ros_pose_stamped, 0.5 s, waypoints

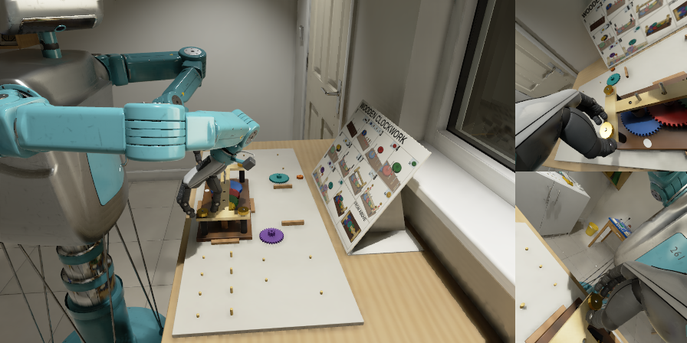R 387 -133 95, 0 1 -100, -98 -17 0, 37, tips 15 21 124, 24 72 125, 7 73 125. L 389 137 95, 0 0 -100, -86 -50 0, 37, tips 15 -21 124, 24 -73 125, 7 -73 125. Base. Camera 480 -863 564, 5 89 -45, 100 -6 -1
right_pose: {position: {x: 0.3868, y: -0.1327, z: 0.0948}, orientation: {x: -0.766, y: 0.642, z: 0.003, w: 0.002}}
right_gripper: {position: 0.0368}
right_thumb: {thumb_x: 0.0148, thumb_y: 0.0209, thumb_z: 0.1240}
right_index: {index_x: 0.0242, index_y: 0.0724, index_z: 0.1249}
right_middle: {middle_x: 0.0066, middle_y: 0.0731, middle_z: 0.1250}
left_pose: {position: {x: 0.3893, y: 0.1374, z: 0.0953}, orientation: {x: -0.867, y: 0.499, z: -0.002, w: 0.001}}
left_gripper: {position: 0.0374}
left_thumb: {thumb_x: 0.0153, thumb_y: -0.0205, thumb_z: 0.1241}
left_index: {index_x: 0.0242, index_y: -0.0728, index_z: 0.1252}
left_middle: {middle_x: 0.0068, middle_y: -0.0731, middle_z: 0.1254}
base: {forward: 0.0000, left: 0.0000, turn_left: 0.000}

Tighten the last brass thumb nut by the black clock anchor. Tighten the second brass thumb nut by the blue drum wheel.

right_pose: {position: {x: 0.3876, y: -0.1334, z: 0.0928}, orientation: {x: -0.763, y: 0.646, z: 0.002, w: 0.002}}
right_gripper: {position: 0.0174}
right_thumb: {thumb_x: 0.0158, thumb_y: 0.0358, thumb_z: 0.1221}
right_index: {index_x: 0.0234, index_y: 0.0628, index_z: 0.1240}
right_middle: {middle_x: 0.0066, middle_y: 0.0628, middle_z: 0.1233}
left_pose: {position: {x: 0.3891, y: 0.1372, z: 0.0928}, orientation: {x: -0.864, y: 0.504, z: -0.001, w: 0.001}}
left_gripper: {position: 0.0067}
left_thumb: {thumb_x: 0.0153, thumb_y: -0.0268, thumb_z: 0.1233}
left_index: {index_x: 0.0234, index_y: -0.0620, index_z: 0.1254}
left_middle: {middle_x: 0.0068, middle_y: -0.0629, middle_z: 0.1256}
base: {forward: 0.0001, left: 0.0001, turn_left: 0.000}
